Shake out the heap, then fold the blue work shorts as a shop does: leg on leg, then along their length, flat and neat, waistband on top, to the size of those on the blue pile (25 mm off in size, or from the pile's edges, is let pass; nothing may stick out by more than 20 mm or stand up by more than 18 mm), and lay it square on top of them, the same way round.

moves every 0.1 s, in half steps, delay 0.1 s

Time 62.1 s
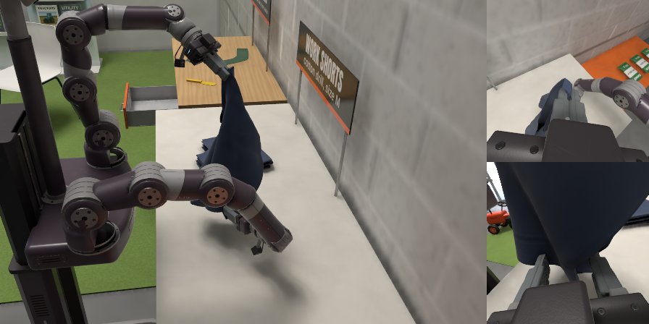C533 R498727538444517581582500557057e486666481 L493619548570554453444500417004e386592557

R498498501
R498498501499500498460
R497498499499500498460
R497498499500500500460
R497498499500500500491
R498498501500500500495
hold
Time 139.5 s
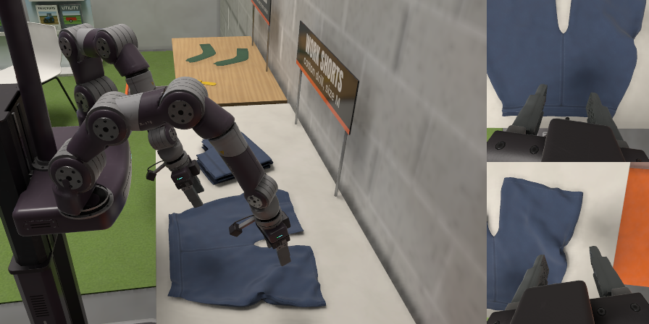C533 R530710468525596513543501410061e473600463 L473707521541591501503500400059e419596542

L506502515
L512504530499500503500e518498508
Re503498501 L517504543500500504500e528494510
L522506549500500504500
L526510559500500504500
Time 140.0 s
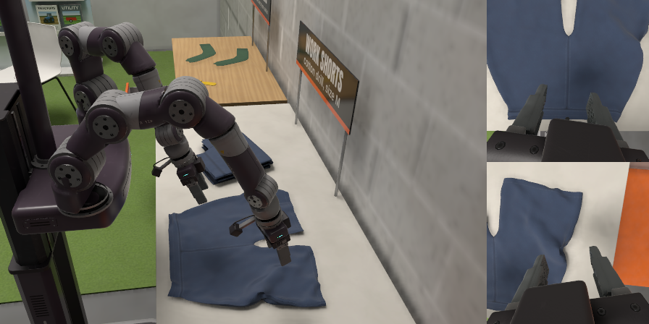C533 R530710468525596513543501410061e473599463 L477708527539592501503500400059e422595543

L529508566500500506500
L532508569500500506500
L535510572500498506500
L537512576500498506500
L539512575501500508500
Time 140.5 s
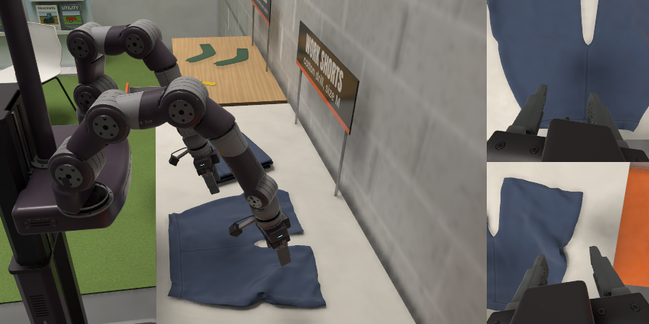C533 R530710468525596513543501410061e473600463 L486712545533595500503499400059e434595550

L539512575501500508500
L540514572500500506500
R496498501 L539516571501502504500
L540518568500504500500
L545522570500506496500
